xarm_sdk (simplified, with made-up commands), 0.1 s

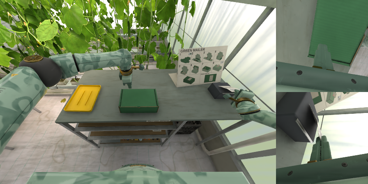R 529 -648 122, 85 -48 -23, 27 1 96, 0. L 555 52 147, 8 -7 -99, -100 0 -8, 0. Base. Head 0 49. Camera 129 0 574, 66 0 -75, 0 -100 0
right.set_servo_cartesian([529.1, -647.6, 122.2, 103.4, 7.9, 62.2])
right.set_gripper_position(1)
left.set_servo_cartesian([554.7, 52.0, 147.2, -175.3, -4.2, -90.1])
left.set_gripper_position(0)
base.move(0.0, 0.0, 0.0)
head.move(-0.1, 48.6)

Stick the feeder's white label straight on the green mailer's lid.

right.set_servo_cartesian([525.6, -623.9, 142.5, 103.5, 7.9, 62.4])
right.set_gripper_position(0)
left.set_servo_cartesian([555.4, 51.6, 146.7, -175.3, -4.2, -90.1])
base.move(0.0, 0.1, 0.0)
